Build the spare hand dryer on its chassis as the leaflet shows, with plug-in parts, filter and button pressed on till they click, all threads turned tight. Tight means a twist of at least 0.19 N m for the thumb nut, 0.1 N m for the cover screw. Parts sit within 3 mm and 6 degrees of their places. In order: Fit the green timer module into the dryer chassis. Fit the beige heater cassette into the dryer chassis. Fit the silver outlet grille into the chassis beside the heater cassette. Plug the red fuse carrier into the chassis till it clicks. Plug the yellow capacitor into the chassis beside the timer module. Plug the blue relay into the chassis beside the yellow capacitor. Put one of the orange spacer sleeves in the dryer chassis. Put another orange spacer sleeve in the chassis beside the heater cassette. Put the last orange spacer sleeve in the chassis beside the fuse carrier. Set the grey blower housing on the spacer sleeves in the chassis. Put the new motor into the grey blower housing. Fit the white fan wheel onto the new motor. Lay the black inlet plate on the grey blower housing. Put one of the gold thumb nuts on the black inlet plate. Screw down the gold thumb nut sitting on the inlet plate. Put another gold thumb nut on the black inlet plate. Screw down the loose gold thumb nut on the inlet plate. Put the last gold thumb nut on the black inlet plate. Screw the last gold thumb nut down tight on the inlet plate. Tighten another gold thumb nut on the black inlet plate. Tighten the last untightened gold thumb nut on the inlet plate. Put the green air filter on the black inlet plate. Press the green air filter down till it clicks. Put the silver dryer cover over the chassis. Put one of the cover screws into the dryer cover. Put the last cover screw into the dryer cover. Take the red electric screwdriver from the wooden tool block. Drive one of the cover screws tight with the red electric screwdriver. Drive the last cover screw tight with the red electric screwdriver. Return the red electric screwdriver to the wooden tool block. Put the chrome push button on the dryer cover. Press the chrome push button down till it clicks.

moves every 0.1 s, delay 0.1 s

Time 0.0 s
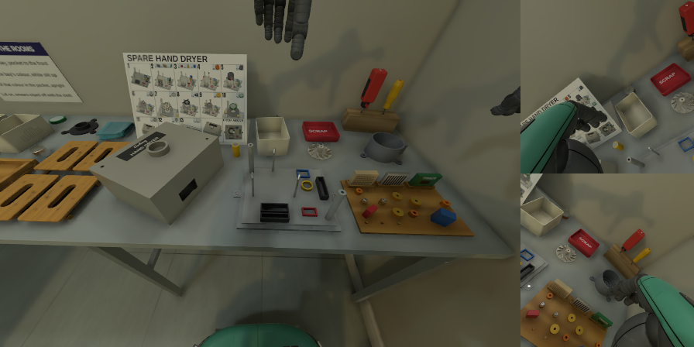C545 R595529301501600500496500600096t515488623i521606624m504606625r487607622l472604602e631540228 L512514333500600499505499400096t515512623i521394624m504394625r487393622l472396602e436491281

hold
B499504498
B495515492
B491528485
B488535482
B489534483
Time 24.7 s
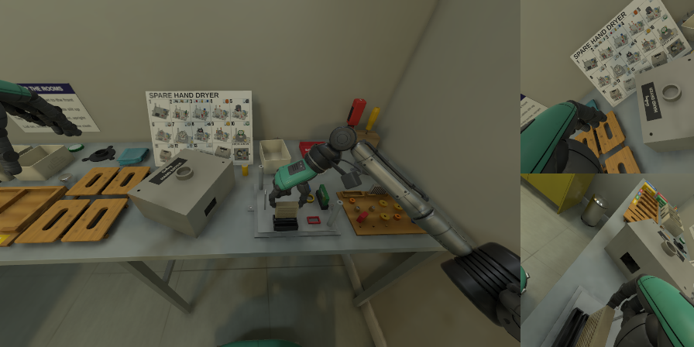C541 R521596329501600501400501494039t515509624i514580625m506545562r490543556l478541551e596579276 L407544316500600499505499400096t515512623i521394624m504394625r487393622l472396602e374531223

R500504500
R500504500
R500504500
R500504499
R500504499
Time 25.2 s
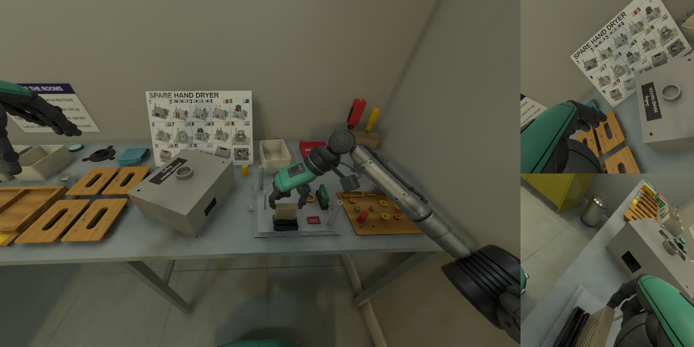C541 R521598329501600501400501494039t515509624i514580625m506545562r490543556l478541551e596579276 L407544316500600499505499400096t515512623i521394624m504394625r487393622l472396602e374531223

R500504500
hold
hold
R500500500
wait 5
R500501498t500526497i503476496
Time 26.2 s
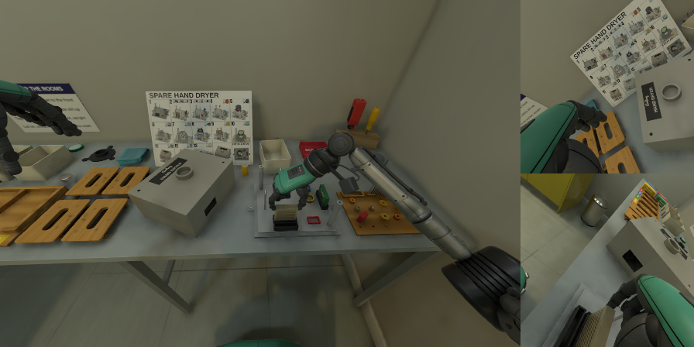C541 R521599329501600501400501494039t515508624i514579625m506545562r490543556l478541551e596580275 L407544316500600499505499400096t515512623i521394624m504394625r487393622l472396602e374531223

R500503498500499500500t501535494i505468492
R500507498t501536493i504466491
R500512499t502537492i504465490
R501515500
R502516501
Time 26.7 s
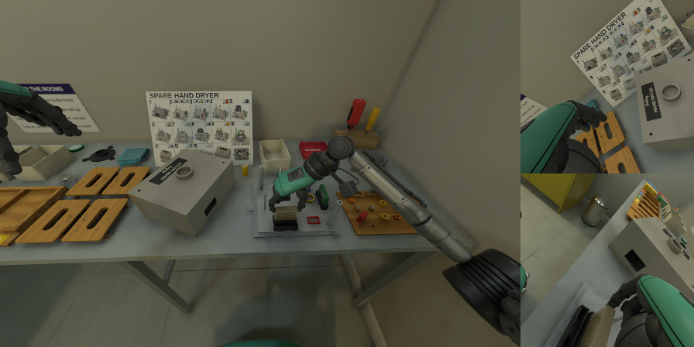C541 R521602329501600501400501494038t515509624i516579625m506545562r490543556l478541551e597581274 L407544316500600499505499400096t515512623i521394624m504394625r487393622l472396602e374531223

R502513500
hold
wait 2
R500503499t501519498i501481497
R499501499t500499500i500499500
R499501499i500501500
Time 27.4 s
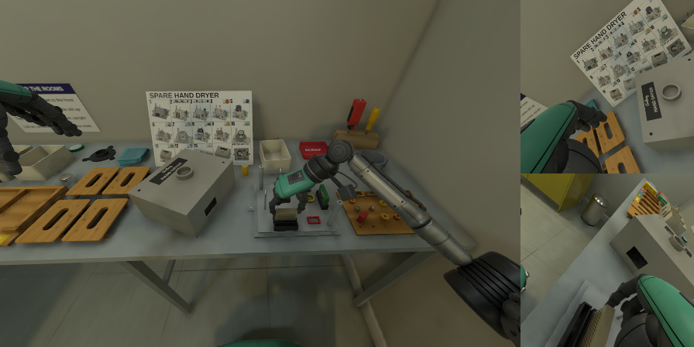C541 R521603329501600501400501494038t515509624i516580625m506545562r490543556l478541551e597581274 L407544316500600499505499400096t515512623i521394624m504394625r487393622l472396602e374531223

R500501499t500499500i500502500
Rt500499500i500502500
R500497500t500499500i500502500
R501487500t500494500i500508500m500499504r500499504l500500502
R505477501t501492500i500512500m500498507l500499503
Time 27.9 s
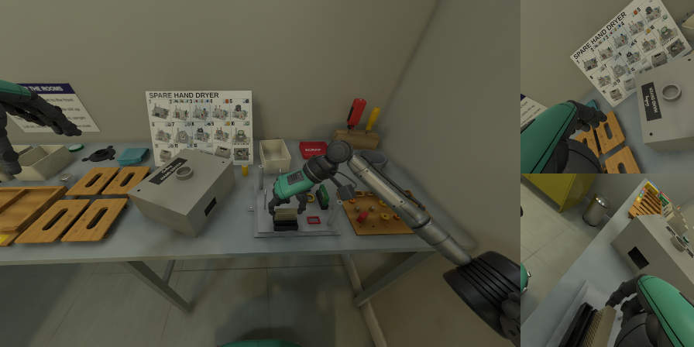C541 R521603329501600501400501493043t515506624i516583625m506545562r490543556l478541551e597581274 L407544316500600499505499400096t515512623i521394624m504394625r487393622l472396602e374531223

R519469506m500498507r500498507l501498506
R535467512t500497500m500499507l500499504
R547474516m500500505r500501503l500500503
R554483518r500500502l500500502
R556490519i499500500r500500502
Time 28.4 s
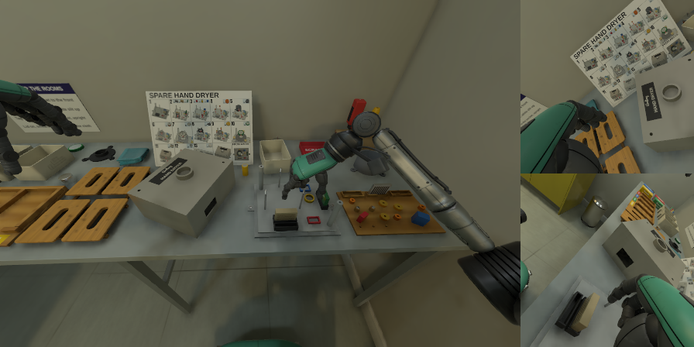C541 R534589333501600501400501493056t515498624i516595625m506543572r490541563l478540557e601575275 L407544316500600499505499400096t515512623i521394624m504394625r487393622l472396602e374531223

R557495519m500500501r500499502
R557499519l501500501
R557501519l501500501
R556504519
R557506519500501499500
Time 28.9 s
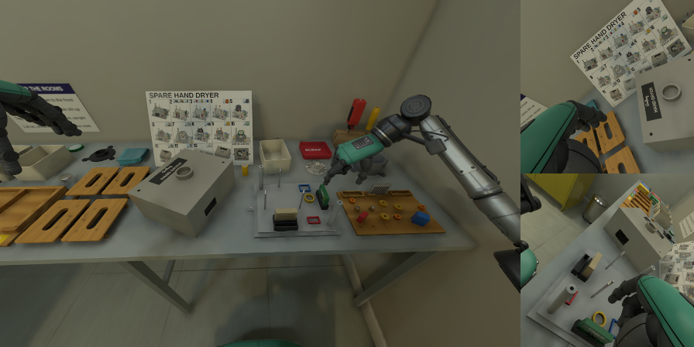C541 R567587344500600500400500493056t515498624i515595625m506543574r490540566l479539559e608567274 L407544316500600499505499400096t515512623i521394624m504394625r487393622l472396602e374531223

R557508519
R556511519
R554514519
R550517518
R537518513
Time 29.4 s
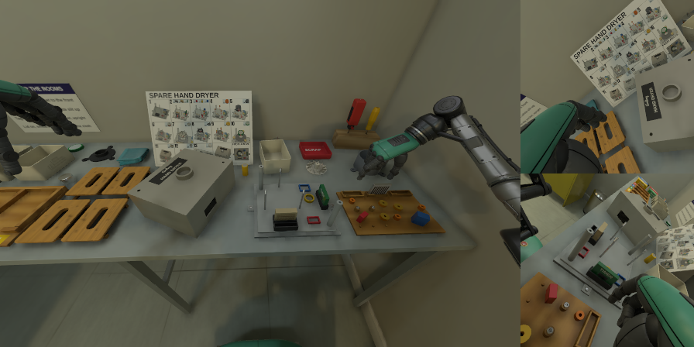C541 R594591353499600500400499494056t515498624i515595625m506543574r490540566l479539559e607561279 L407544316500600499505499400096t515512623i521394624m504394625r487393622l472396602e374531223

R522517508
R510510504
hold
R500500500
hold
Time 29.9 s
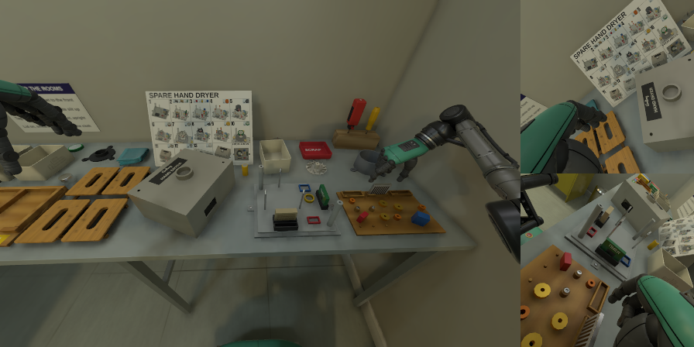C541 R605598357499600500400499494056t515498624i515595625m506543574r490540566l479539559e603555285 L407544316500600499505499400096t515512623i521394624m504394625r487393622l472396602e374531223

R500502500t500504500i500497500
R500508501500501500500t500506500i500495500
R500515501t500506500i500495500
R500516501500501500500t500506500i500495500
R500513501t500506500i500495500
